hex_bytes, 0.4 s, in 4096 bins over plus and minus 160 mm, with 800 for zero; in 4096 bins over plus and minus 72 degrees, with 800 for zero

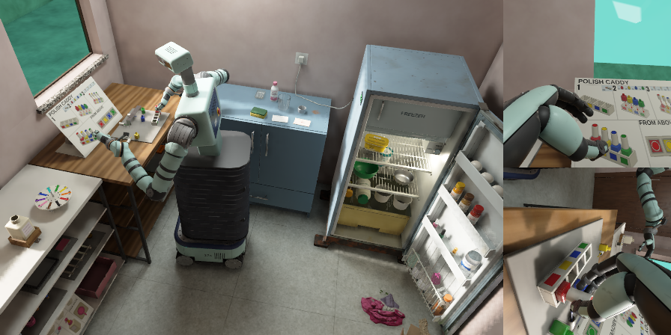R -551 1298 1979, -72 69 9, -7 6 -100, 15, tips 12 25 105, 20 51 105, 5 53 105. L -743 1192 1549, -34 45 83, 86 51 8, 37, tips 12 -14 104, 18 -65 105, 4 -64 105. Base. Camera 2125, 2 67 74, 100 -3 0

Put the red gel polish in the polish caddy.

68E8417447FF82E8139FE80079680280187580180086C8038008008008008008008A5800800800800800800800800800800800800
